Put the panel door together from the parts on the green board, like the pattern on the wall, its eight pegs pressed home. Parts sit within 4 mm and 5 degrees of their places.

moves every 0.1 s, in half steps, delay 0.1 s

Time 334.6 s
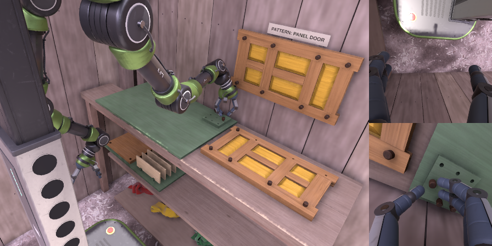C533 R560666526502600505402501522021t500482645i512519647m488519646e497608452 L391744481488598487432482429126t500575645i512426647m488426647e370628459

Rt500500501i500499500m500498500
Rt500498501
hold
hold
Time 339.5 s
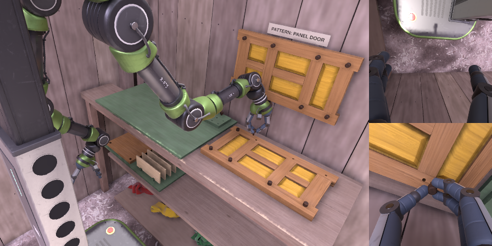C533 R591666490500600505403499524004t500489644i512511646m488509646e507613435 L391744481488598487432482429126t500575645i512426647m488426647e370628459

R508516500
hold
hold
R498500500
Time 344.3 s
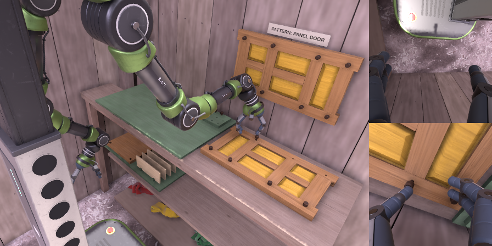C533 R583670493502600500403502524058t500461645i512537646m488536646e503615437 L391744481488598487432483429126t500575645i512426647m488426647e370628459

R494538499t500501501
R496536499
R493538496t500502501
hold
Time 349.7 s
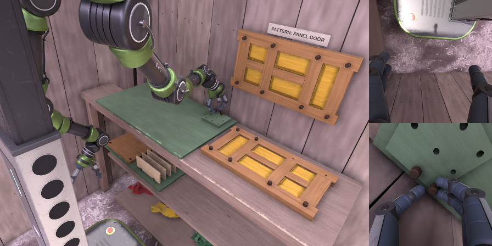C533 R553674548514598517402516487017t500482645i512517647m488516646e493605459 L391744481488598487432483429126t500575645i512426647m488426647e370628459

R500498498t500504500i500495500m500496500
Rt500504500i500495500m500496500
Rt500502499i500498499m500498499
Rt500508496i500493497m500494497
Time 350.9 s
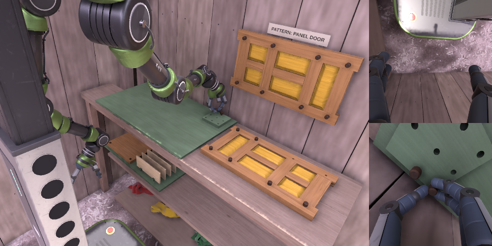C533 R553674548515598517402517487005t500489644i512510646m488512646e493605459 L391744481488598487432483429126t500575645i512426647m488426647e370628459

R500496498t500512495i500489496m500487495
R500492498t500513494m500486494
R500486498
R500476498i500488495
R499470498
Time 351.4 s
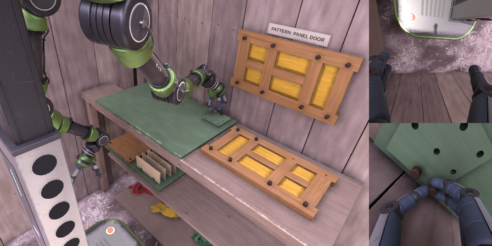C533 R553673548515598517402517487005t500489644i512509646m488512646e492605459 L391744481488598487432482429126t500575645i512426647m488426647e370628459

R496466493500500500500
R489466485500500502500t500510496i500491496m500487495
R478466464497500503500t500507497i500496498m500489495
R465466440495500505500
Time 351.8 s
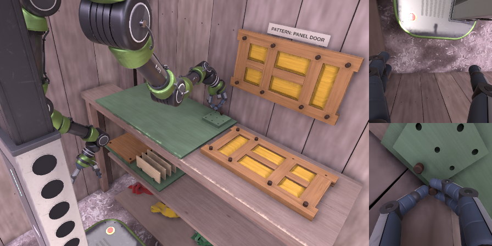C533 R552669547514598517402517487003t500490644i512507645m488512646e492606457 L391744481488598487432483429126t500575645i512426647m488426647e370628459

R453474404492502508500
R446482376489502510500t500509497i500494498m500488495
R441490354489502512500t500511495i500493497m500486494
R439496343487502511500t500512495i500492497m500485494
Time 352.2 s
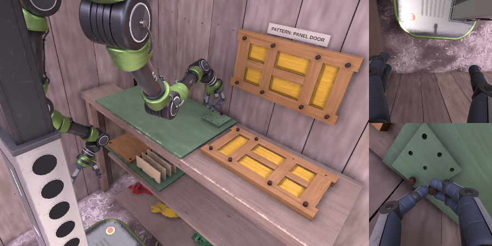C533 R546664535511598513402513487004t500489644i512508645m488512646e487615447 L391744481488598487432482429126t500575645i512426647m488426647e370628459

R439498337487502511500m500485493
R439500337487502511500
R439500335486502513500
R443500338486502513500
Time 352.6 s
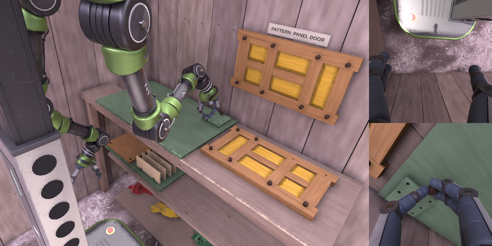C533 R537664513506600508401507487003t500490644i512507645m488512646e479626428 L391744481488598487432483429126t500575645i512426647m488426647e370628459

R465500341489502512500
R492500348492504508500
R535500358494506507500
R570500367495506503500
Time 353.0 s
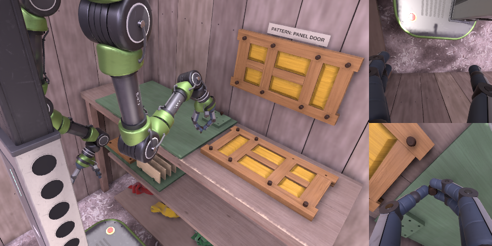C533 R529664485499600501401500488003t500490644i512507645m488512646e471630409 L391744481488598487432483429126t500575645i512426647m488426647e370628459

R595500371498508501500t500509497i500494498m500486494
R606500369498508500500t500508497i500496498m500488494
R607498372498508500500t500510496i500494498m500486494
R607498380500508498500t500512495i500493497m500485493
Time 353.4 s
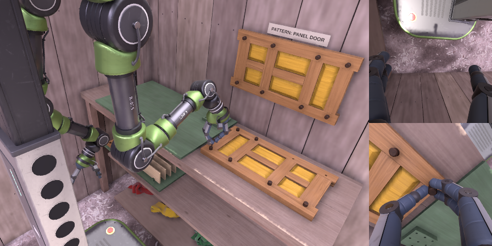C533 R542664464497600500400497492004t500489644i512507646m488512646e468631402 L391744481488598487432483429126t500575645i512426647m488426647e370628459

R617498409501506494500i500492497
R631500443504506493500
R646498482507504489500
R658500510507502489500
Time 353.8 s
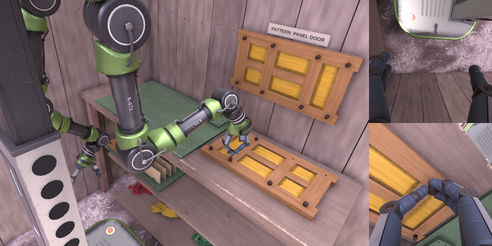C533 R561664448499600501400499496003t500489644i512507646m488512646e472630404 L391744481488598487432483429126t500575645i512426647m488426647e370628459

R665498526509502488500
R667498532509502488500
R667496534510502486500
R666496536510500486500
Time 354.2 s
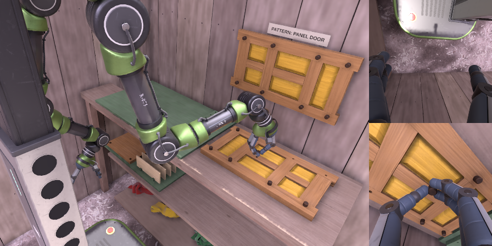C533 R583664450503600505400503497003t500489644i512507646m488512646e490627411 L391744481488598487432482429126t500575645i512426647m488426647e370628459

R662498535510500486500
R654502535510500486500
R628510531509500488500
R595520523
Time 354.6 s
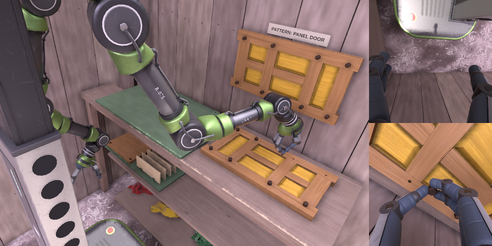C533 R610664455509599510401510498003t500489644i512507646m488512646e510618417 L391744481488598487432483429126t500575645i512426647m488426647e370628459

R556524516504500493500
R527524509
R507516504
Rt500507497i500497498m500488494
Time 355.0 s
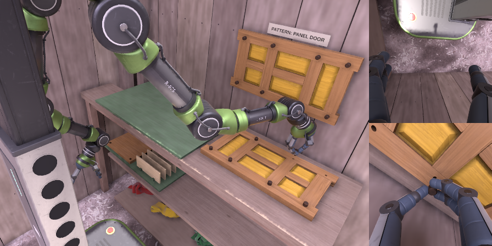C533 R626668458514598513401514498003t500489644i512507646m488512646e520611420 L391744481488598487432482429126t500575645i512426647m488426647e370628459

R498502501
hold
Rm500488495
hold
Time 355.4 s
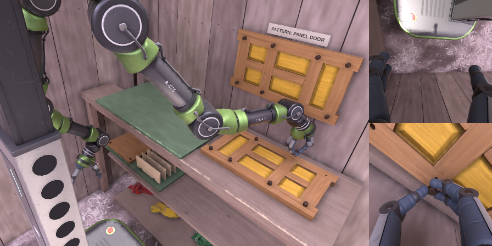C533 R626669459515598513401515498004t500489644i512508645m488511646e520611420 L391744481488598487432483429126t500575645i512426647m488426647e370628459

hold
hold
R496496501
hold
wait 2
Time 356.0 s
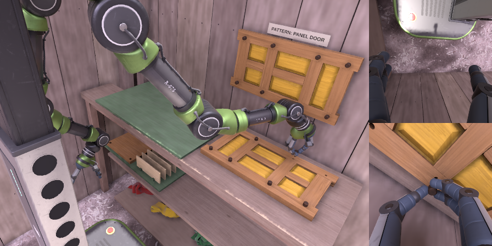C533 R626669459515598513401515498004t500489644i512508645m488512646e520611420 L391744481488598487432483429126t500575645i512426647m488426647e370628459

R494502499499500506500
R494504499496500509500
R495506497495500511500
R495508497496500509500
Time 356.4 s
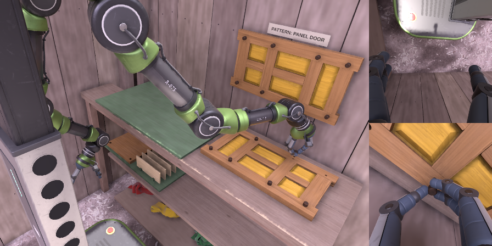C533 R626670459512599512401512498004t500489644i512508645m488512646e521610421 L391744481488598487432483429126t500575645i512426647m488426647e370628459

R496510499497500505500
R496512499
R496510499
R498508500
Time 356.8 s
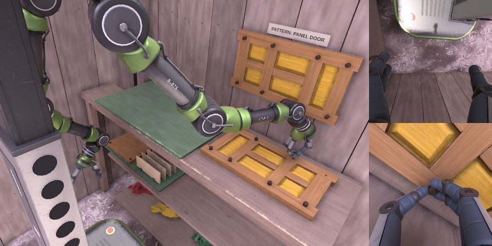C533 R625672459509599510400509498004t500489644i512508645m488512646e523608422 L391744481488598487432483429126t500575645i512426647m488426647e370628459

R498504500
hold
Ri500497499m500487494
hold
hold
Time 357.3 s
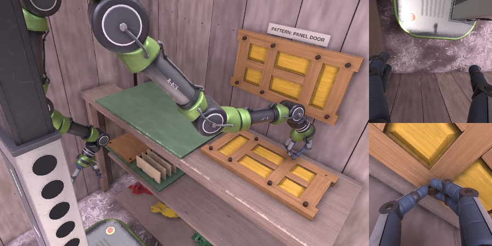C533 R625673459509599510400509498004t500489644i512508645m488512646e523608422 L391744481488598487432483429126t500575645i512426647m488426647e370628459

R498502500t500510496i500495498m500485493
R498506500i500494498
R498508500t500511496m500484493
R496510499
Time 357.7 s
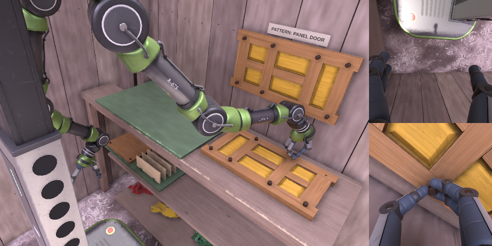C533 R625673459509599510400509498004t500489644i512507645m488511646e523608422 L391744481488598487432483429126t500575645i512426647m488426647e370628459

R496510499t500513495i500493498m500483492
Rt500511496i500494498m500486494
R496506499t500504498i500498499m500495498
R496502499t500499500i500501500m500501500
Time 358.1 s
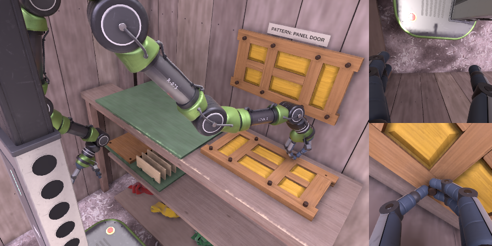C533 R625674459509599510400509498003t500489644i512507646m488511646e523608422 L391744481488598487432483429126t500575645i512426647m488426647e370628459

Rt500498500i500503500m500502500
Rt500500499i500501500m500500499
R496490499t500499500i500502500m500501500
R494482501498500501500t500494500i500510500m500506500
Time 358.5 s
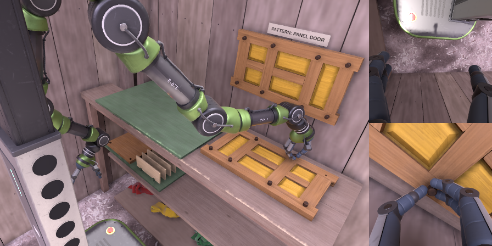C533 R625674459509599510400509498007t500487644i512508645m488513646e523608422 L391744481488598487432482429126t500575645i512426647m488426647e370628459

R489472502495500503500t500482501i500522501m500517501
R483466502492500506500t500477501i500527501m500522500
R475468502490502508500t500484501i500518501m500515500
R468472503488502507500t500493500i500508500m500507500
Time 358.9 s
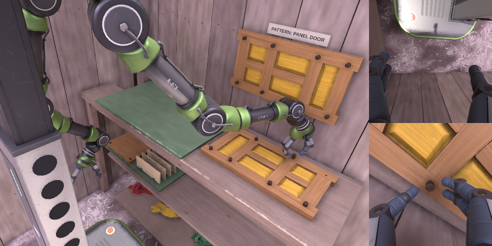C533 R624671459507600507400507498046t500468645i512530646m488531647e522608422 L391744481488598487432483429126t500575645i512426647m488426647e370628459

R463482501490500508500
R459490500492500506500
R461496501495500505500
R467498502495500503500t500497500i500503500m500503500
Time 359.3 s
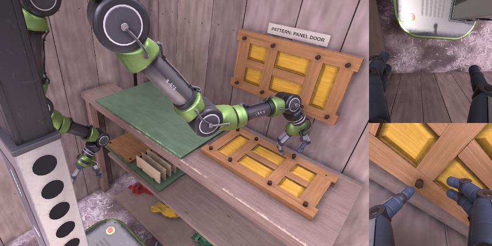C533 R618668459503600502400503498053t500464645i512534646m488534647e520610423 L391744481488598487432482429126t500575645i512426647m488426647e370628459

R477500501
Rt500498500i500502500m500502500
R494498499
R496498499
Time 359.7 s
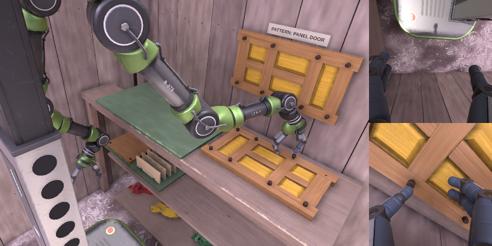C533 R615668459502600500400502498058t500462645i512537646m488537647e517612423 L391744481488598487432483429126t500575645i512426647m488426647e370628459

R496504499
R498512500
R498520500
R498526500
R496530499
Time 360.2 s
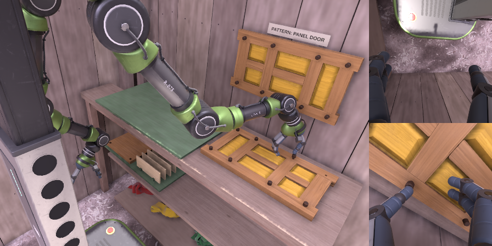C533 R615670459502600500400502498058t500462645i512537646m488537647e517612423 L391744481488598487432483429126t500575645i512426647m488426647e370628459

R494534499
R492534498
R492538498
Rt500502501
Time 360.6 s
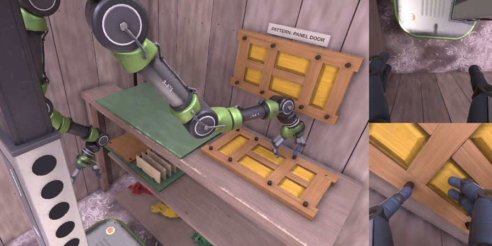C533 R615672459504600501400504498060t500460645i512537646m488537647e517612423 L391744481488598488432483429126t500575645i512426647m488426647e370628459

R490534498
Rt500502502
Rt500503502
hold
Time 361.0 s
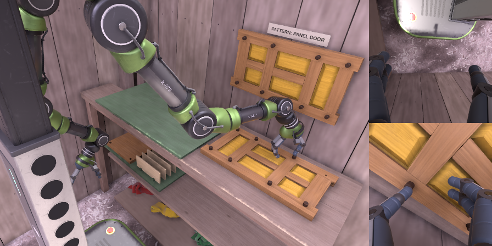C533 R615673459506600500400506498058t500462645i512537646m488537647e516612423 L391744481488599488432483429126t500575645i512426647m488426647e370628459

hold
R492520498
R492512498
R492492498
R489474502t500505501i500496500m500496500
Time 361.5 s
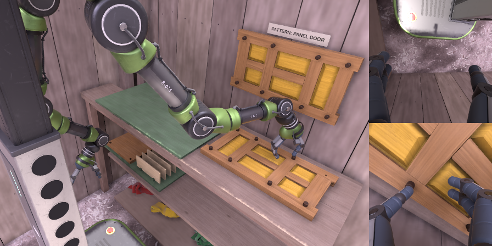C533 R615673459506600500400506498058t500462645i512537646m488537647e516613423 L391744481488598487432483429126t500575645i512426647m488426647e370628459

R471458507500504508500t500512500i500488500m500488500
R448448518501508506500t500513499i500488500m500488500
R408456529501514504500t500514499i500488500m500488500
R377472540499516504500t500506499i500490500m500490500
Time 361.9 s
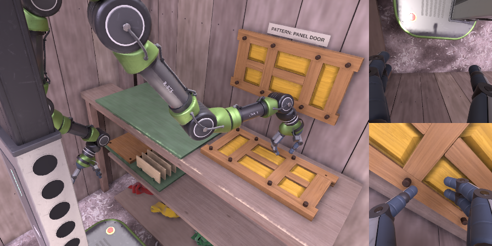C533 R613670460502600500400502499044t500469646i512530647m488530647e515614423 L391744481488598487432482429126t500575645i512426647m488426647e370628459

R354488549499520504500t500505500i500495500m500495500
R347496555499522504500t500501500i500499500m500499500
R342500556501524504500t500506499i500497499m500496499
R344502559501524504500t500502500i500498500m500498500
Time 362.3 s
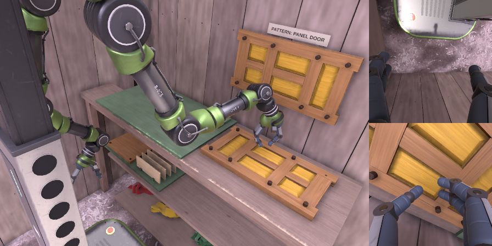C533 R591665468500600500400500509024t500479645i512520647m488520647e501621423 L391744481488598487432483429126t500575645i512426647m488426647e370628459

R358502568503522503500t500508497i500494498m500494498
R379502584506522501500t500499500i500499500m500499500
R412500608511522498500t500498501i500500501
R441500632514522495500m500502501
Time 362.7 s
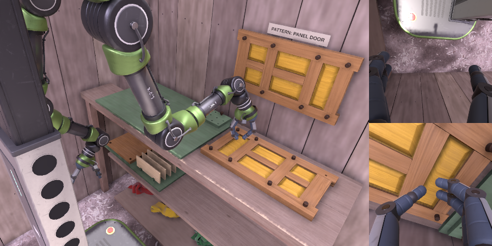C533 R568666479499600502402499522015t500485644i512516645m488516646e490625423 L391744481488598487432483429126t500575645i512426647m488426647e370628459

R464500650516522492500
R476500659519520488500
R481498662520520486500
R483498663520520486500
